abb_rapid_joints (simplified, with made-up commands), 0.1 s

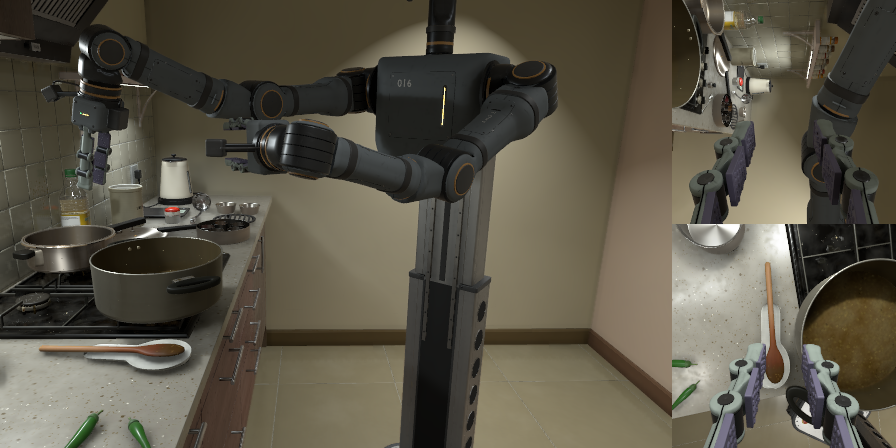R joints 78 9 33 -14 -105 -132, 690 -369 360, 5 -27 -96, -88 -47 9, 28. L joints 54 -13 51 82 -100 15, 575 -116 428, -30 -95 -5, -2 -5 100, 46. Torso joints 915. Camera 1138 512 501, -78 -57 -24, -60 80 2
T_ROB_R: MoveAbsJ [77.7,8.8,32.7,-13.5,-104.9,-131.5], v10, fine, tool0;
T_ROB_R: g_MoveTo 28.2;
T_ROB_L: MoveAbsJ [54.1,-12.6,51.0,82.1,-99.7,15.0], v10, fine, tool0;
T_ROB_L: g_MoveTo 45.7;
Set_torso [914.7];

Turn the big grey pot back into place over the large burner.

T_ROB_R: MoveAbsJ [76.0,9.2,34.0,-11.2,-105.5,-123.4], v100, fine, tool0;
T_ROB_R: g_MoveTo 18.2;
T_ROB_L: MoveAbsJ [54.3,-12.6,50.9,82.1,-99.7,15.1], v10, fine, tool0;
